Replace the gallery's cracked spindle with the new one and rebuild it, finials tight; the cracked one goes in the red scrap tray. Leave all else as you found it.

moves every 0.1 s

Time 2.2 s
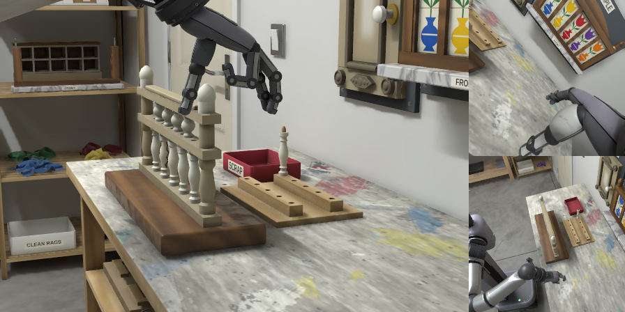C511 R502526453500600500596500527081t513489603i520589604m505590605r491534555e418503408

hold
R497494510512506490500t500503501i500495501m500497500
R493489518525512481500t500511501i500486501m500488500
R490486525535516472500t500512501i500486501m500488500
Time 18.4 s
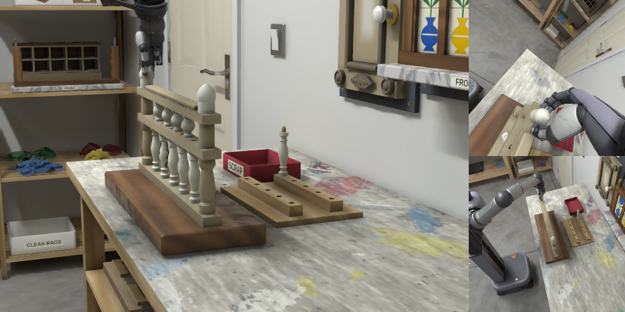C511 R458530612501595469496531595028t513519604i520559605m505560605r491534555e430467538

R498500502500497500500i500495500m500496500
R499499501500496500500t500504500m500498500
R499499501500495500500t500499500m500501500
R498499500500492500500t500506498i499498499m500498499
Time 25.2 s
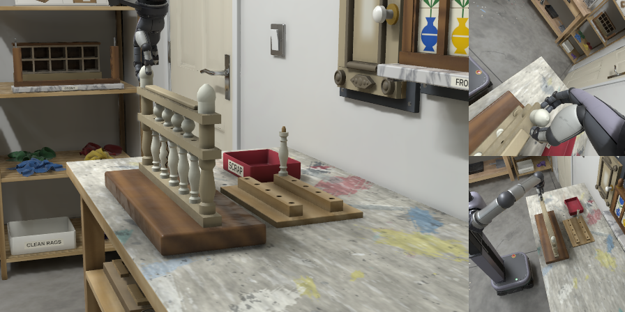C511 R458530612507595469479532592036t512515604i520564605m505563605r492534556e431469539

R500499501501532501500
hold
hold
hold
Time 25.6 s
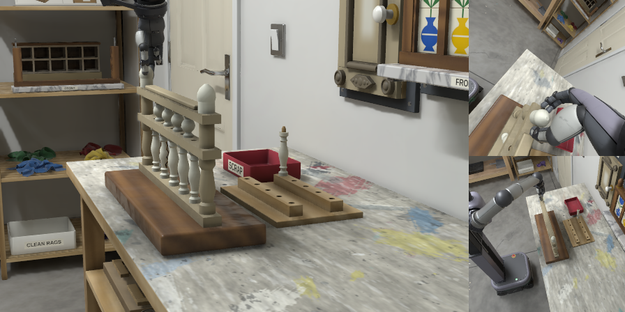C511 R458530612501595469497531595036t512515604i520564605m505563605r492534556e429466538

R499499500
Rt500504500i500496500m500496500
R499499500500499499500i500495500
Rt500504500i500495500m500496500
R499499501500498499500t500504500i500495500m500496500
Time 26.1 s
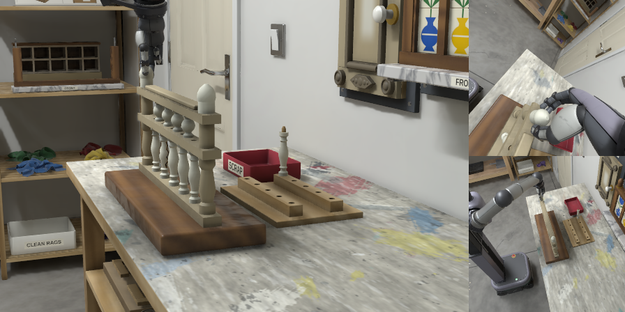C511 R458530612501595469496531595028t512519604i520559605m505560605r492534556e429466538

R498499501500497500500i500495500m500496500
R498499501500496500500t500501500i500495500m500496500
R498499500500495500500t500502500i499499500m500499500
R498499500500492500500t501510498i499497499m500497499r500500498
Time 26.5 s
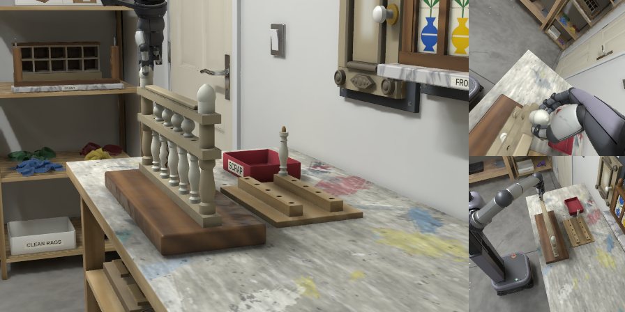C511 R458530612503595469493531595025t512519604i520556606m505557605r492534556e429467538

R498499500500487500500t502516496i499494498m500494498
R498499500500477500500t502517495i499493497m500493497r500500497
R497499500500466500500t501517495i499491498m500491497
R496499500500449500500r500500498
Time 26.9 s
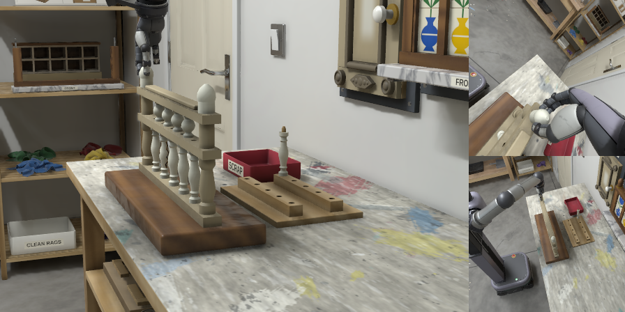C511 R458530612509595470473531591022t513522604i520556605m505557605r492534553e431470539

R496499499500435500500r500500498
R496499498500425500500r500500498
R496499497500420500500
R497499497500418500500t500517495r500500498
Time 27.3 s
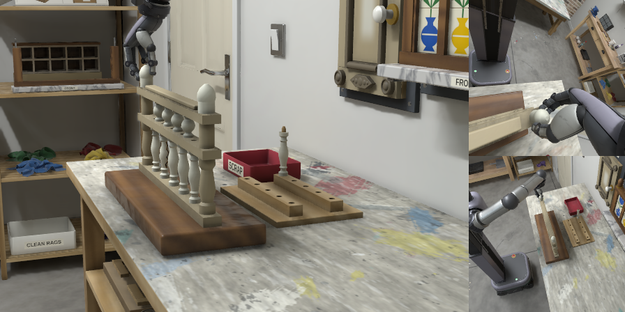C511 R458530612525595481424531557022t513521604i520555606m506556605r492534551e434477544

R497499497500418500500
R498499496500418500500
R499499496500418500500r500501498
R500499497500417500500
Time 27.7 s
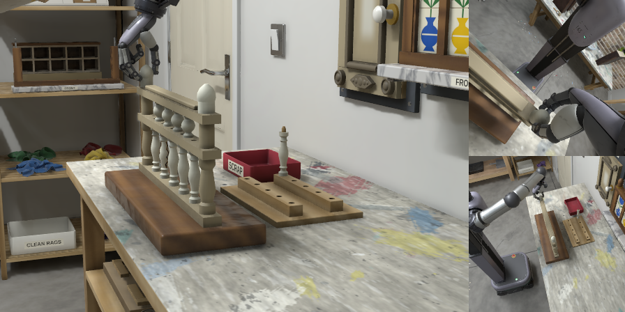C511 R458530611529595511411531467022t513521604i520555605m506556605r492534548e433481551

R501499498500417500500
R501499498499418500500
R502499499499418500500r500501499
R502499499500418500500
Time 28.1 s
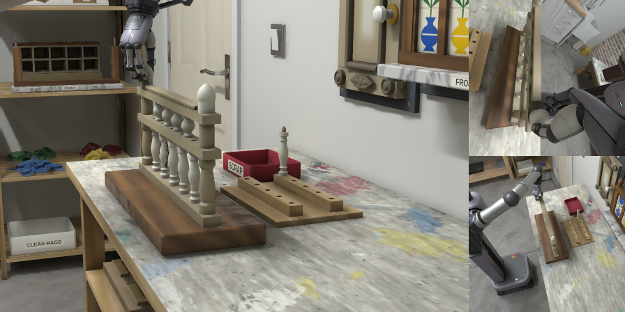C511 R458530611510595530470531410022t513521604i521555605m506556605r492535547e432480552

R502499500500418500500
R502499501500418500500
R502499502500417500500
R501499503500417500500
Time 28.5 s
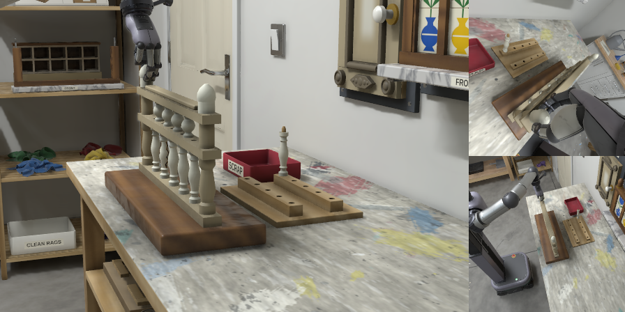C511 R458530611483595526552531420022t513521604i521555606m506556605r491536546e433478546

R501499503500417500500
R500499504500418500500
R499499504500418500500
R498499504500418500500
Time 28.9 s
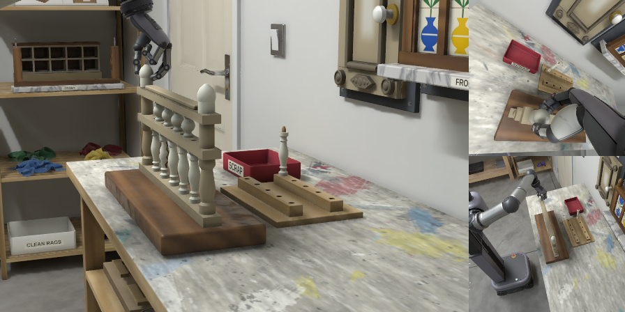C511 R459530612468595503594532491022t513521604i521555606m506556605r491536546e436478537

R497499504500417499500
R496499503500417499500
R496499503501422499500
R497499502501443500500
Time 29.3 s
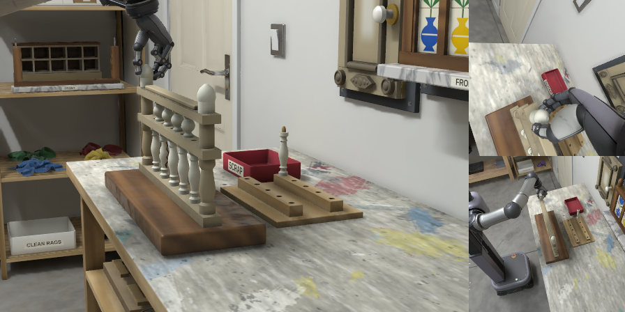C511 R458530612478595477566531568022t512522604i521555606m506557605r491536546e438483532

R498499501501467500500
hold
hold
hold
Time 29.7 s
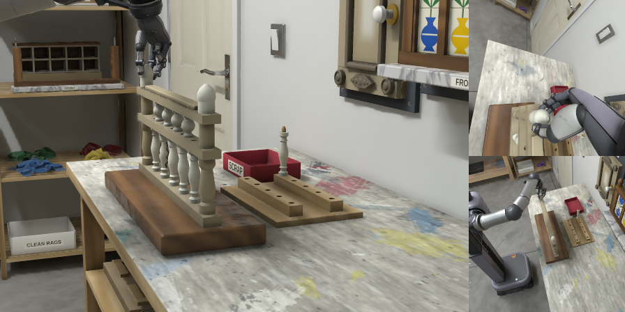C511 R458530612486595473545531584022t512521604i521555606m506556605r491536546e439486531

hold
R499499500499502500500t500513497i499494498m500494498
R499499500499505500500t500504499i500498499m500498499
R499499500499515500500t500499500i500501500m500501500
R500499499500527500500t500498500i500502500m500502500
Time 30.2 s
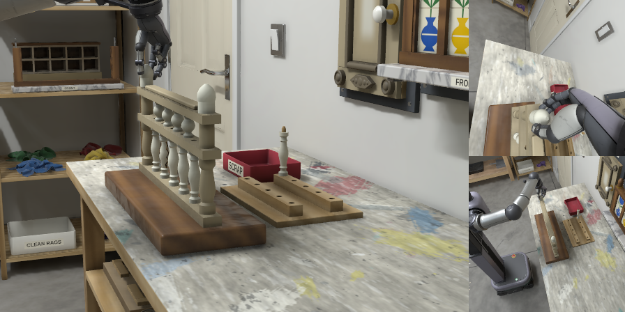C511 R458530612484595473549531582024t512520604i521556605m506557605r491536546e439485531

R500499499500545500500t500497500i500503500m500503500
R500499498500560500500t500496500i500504500m500504500
R500499497500570500500t500496500i499508500m500505500r500499504
R500500497500575499500i499505500r500498506
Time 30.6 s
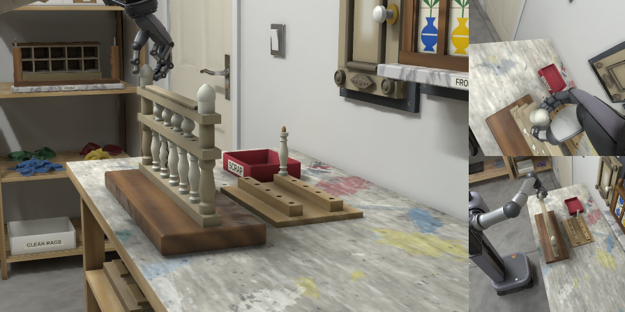C511 R458529612471595486584532543033t512516604i521561606m506562605r492535547e437481533

R500500497500577499500r500498507
R500499497500578499500t501499500
R499499497500578499500r500500503
R497499497499578499500
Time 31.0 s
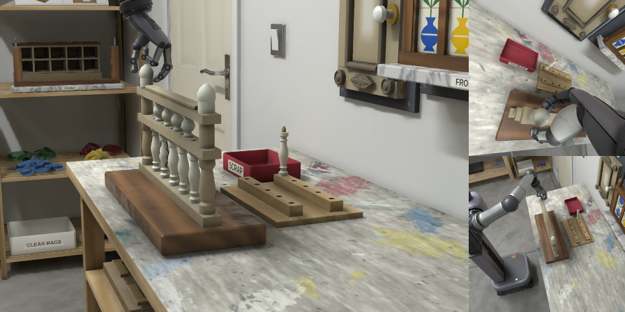C511 R458530611470595512588532466036t513515604i520564605m506564605r492533554e434476540

R497499497499578499500
R496499498499578499500
R496499499500578500500
R495499500500578500500
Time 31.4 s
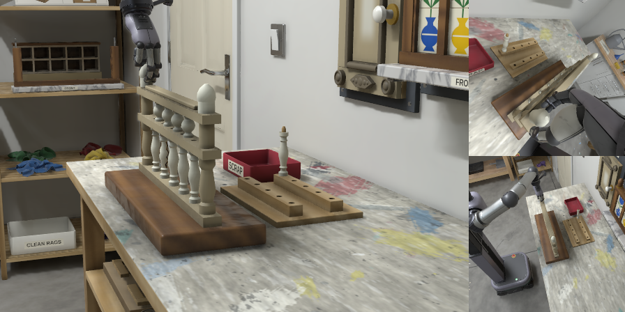C511 R458530611489595530532532411037t513515604i520564605m506564605r492534555e432477548

R495499500500578500500
R495499500499578500500
R495499501499578500500
R496499502499578500500
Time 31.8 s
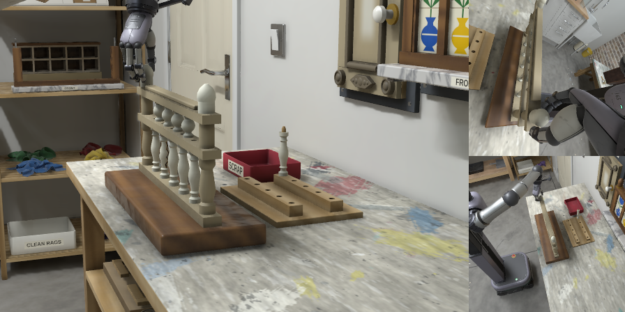C511 R458529611515595528454532417037t513515604i520564605m506564605r492534555e431479553

R496500503499577500500
R497500503499577500500
R498499503500578500500
R499499503500578500500
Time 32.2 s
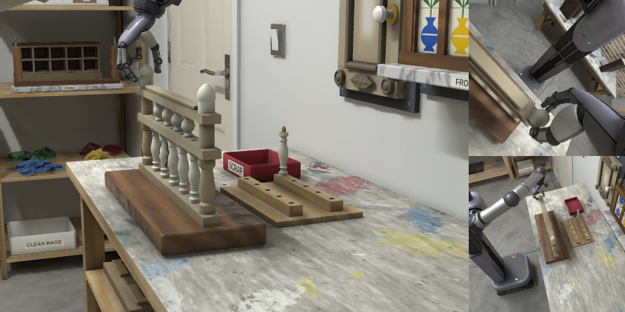C511 R458530612531595507408532479037t513515604i520564605m506564605r492534555e432480551

R499498503500578500500
R499499503500578501500
R500499503500578501500
R501499503501578501500
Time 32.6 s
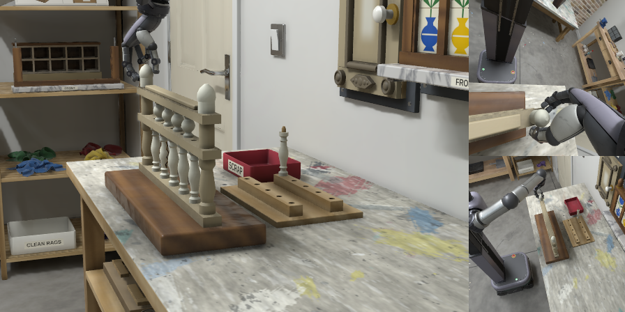C511 R458530612526595481423532556037t513515604i520564605m506564605r492534555e433476544

R501499503501578500500
R502499502501574500500
R501499501501554500500
R500499501501531500500
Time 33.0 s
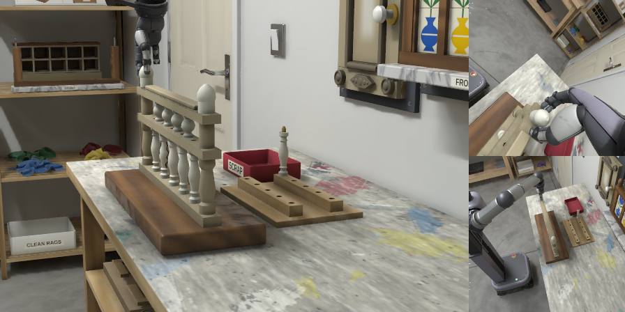C511 R458530612505595469485531594037t513515604i520564605m506564605r492534555e430468539

hold
hold
hold
R499499500
R499499500500500500500t500504500i500495500m500496500
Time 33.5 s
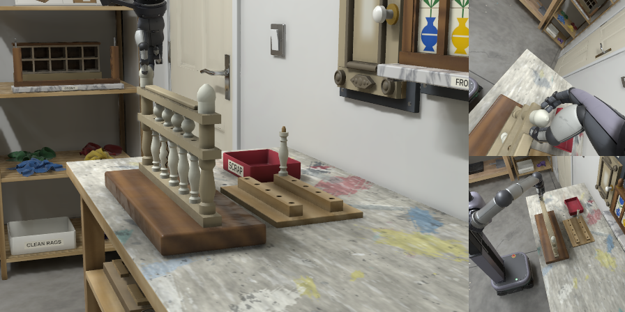C511 R458530612502595469496531595037t513515604i520564605m506564605r492534555e429466538

Rt500505500m500495500
Ri500495500m500495500
R499500500500499500500t500504500i500494500m500495500
R499500501500497500500t500504500i500494500m500495500
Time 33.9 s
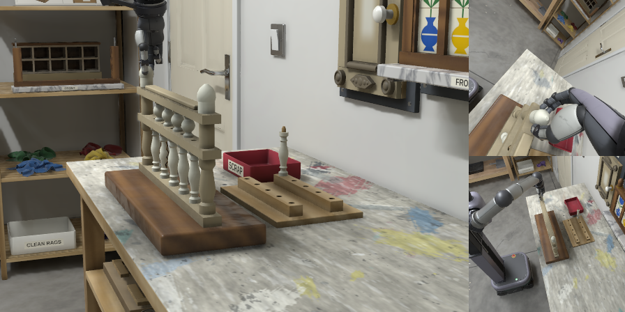C511 R458530612502595469496531595026t513519604i520558606m506558605r492534555e429466538

R499499501500496500500t500499500i500494500m500497500
R499499500500495500500t500504499i500498499m499498499
R499499500500492500500t500511497i499496498m499496498r500500498
R499499499500487500500t501518495i499494497m499493497
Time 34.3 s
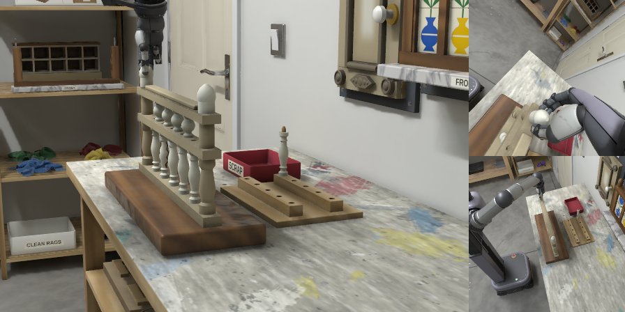C511 R458530612503595469491531595023t513520604i520556605m505557605r492534555e430467538

R498499500500477500500i499493497m500493497r500500497
R497499500500466500500i499491498m500492497
R497499500499449500500r500500498
R496499499499435500500t500516496r500500498
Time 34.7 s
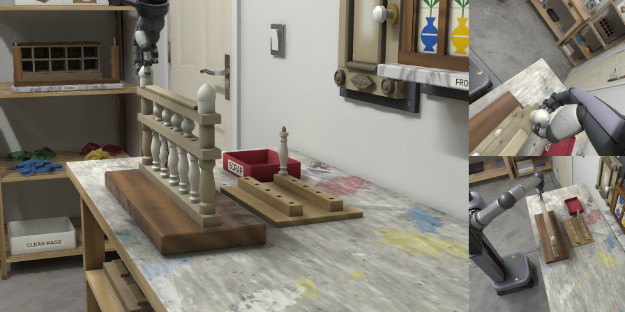C511 R458530612513595472461531587022t514521604i521555605m505556605r492534552e432472539

R496499498500425500500r500500498
R497499497500420500500
R497499497500418500500r500501498
R498499497500418500500
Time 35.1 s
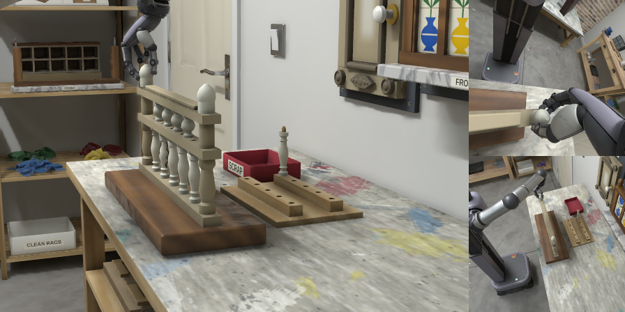C511 R458530612529595487414532539022t514522604i521555605m505557605r492534550e434479546

R499499497500418501500
R500499497500418501500t499516495r500501499
R500499497500418500500
R501499497500418500500
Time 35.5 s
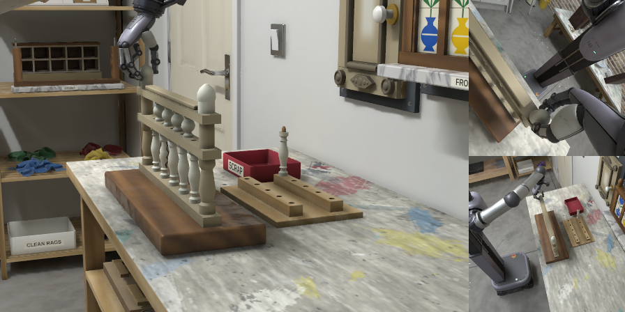C511 R458530611528595514415531457022t513522604i521555605m505557605r492535548e432481553

R501499498500417500500
R502499499500417500500
R502499500500417500500
R502499501500418499500
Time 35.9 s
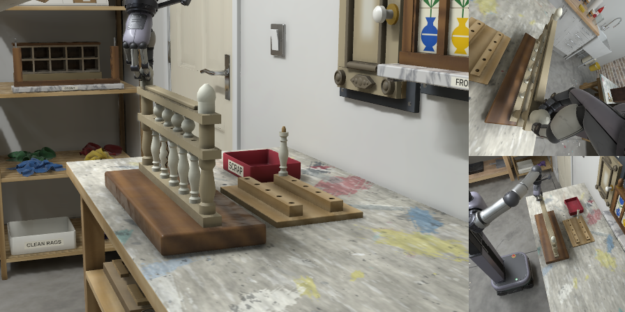C511 R458530611502595531491532406022t513521604i521555605m505556605r492536548e432479551

R502499501500418499500
R502499502500418500500
R501499503500417500500
R501499503500417500500
